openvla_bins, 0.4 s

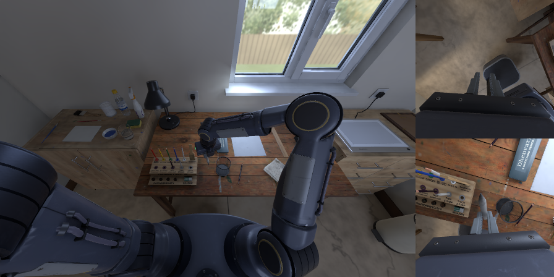R -4 85 707, -4 53 84, 94 -26 21, 11. L -473 337 365, 0 64 76, 64 -59 49, 23. Base. Head 0 50. Camera 781, 0 -64 -77

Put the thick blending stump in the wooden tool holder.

67 155 147 176 155 177 0 127 128 128 128 128 128 53 128 128 128 128 128
